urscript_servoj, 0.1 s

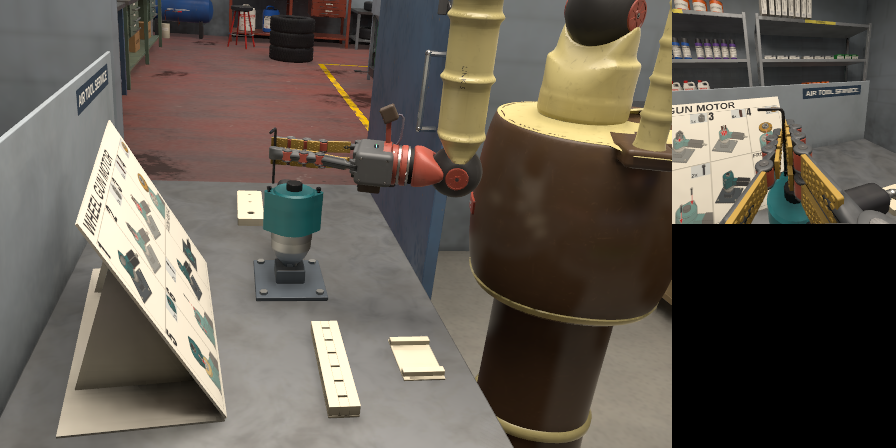R joints -45 20 69 93 -135 91 2, 544 238 236, 100 0 0, 0 -100 0, 3. Torso joints 409. Base. Camera 364 1201 527, 8 -92 -39, -99 -12 8
servoj([-0.7846, 0.3482, 1.2071, 1.6163, -2.3608, 1.5964, 0.0279])
rq_move(249)
set_torso([0.409])
set_base([0.000, 0.000, 0.0000])

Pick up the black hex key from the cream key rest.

servoj([-0.7647, 0.3581, 1.2159, 1.6094, -2.4007, 1.6137, 0.0339])
rq_move(255)
set_base([0.000, 0.000, -0.0001])
